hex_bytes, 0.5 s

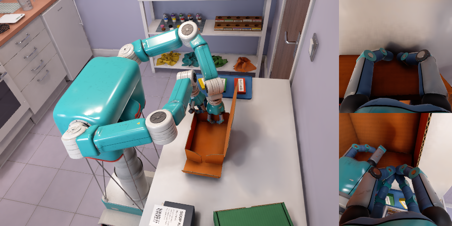R 57 885 884, 27 96 8, -50 7 86, 2, tips 0 -9 124, 9 0 124, 0 7 123, -9 0 124. L 126 956 875, 6 100 -1, 84 -5 54, 10, tips 0 12 119, 14 0 120, 0 -11 120, -12 0 119. Base. Camera 973, -8 71 70, 99 11 0

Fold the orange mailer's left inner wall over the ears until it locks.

80C80283A80580380DEE980080080080080080080084E8228278007F08027FE80E800800800FFF8008CA89492E8008FC8006D29006D18008F2800800800
